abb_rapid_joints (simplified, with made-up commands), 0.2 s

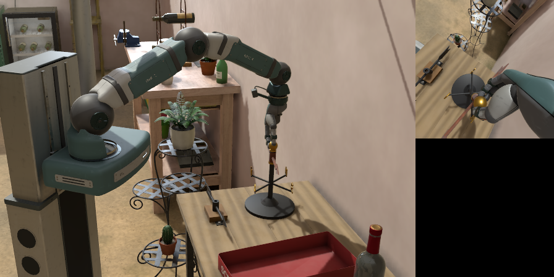R joints -52 57 61 62 -61, 454 465 240, 24 -55 -80, -31 74 -60, 23, tips 17 27 124, 24 64 125, 7 66 125. Torso joints 657. Base. Camera 776 -1085 897, -31 87 -38, 94 34 0
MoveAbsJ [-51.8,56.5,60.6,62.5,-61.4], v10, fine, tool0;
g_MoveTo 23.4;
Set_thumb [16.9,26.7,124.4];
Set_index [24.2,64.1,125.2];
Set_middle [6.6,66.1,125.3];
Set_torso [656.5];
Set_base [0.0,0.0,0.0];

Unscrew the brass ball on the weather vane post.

MoveAbsJ [-52.8,53.6,66.3,60.3,-90.3], v150, fine, tool0;
g_MoveTo 8.6;
Set_thumb [15.0,44.4,119.5];
Set_index [22.7,56.3,122.7];
Set_middle [6.4,58.2,122.3];
Set_base [0.2,0.0,0.0];
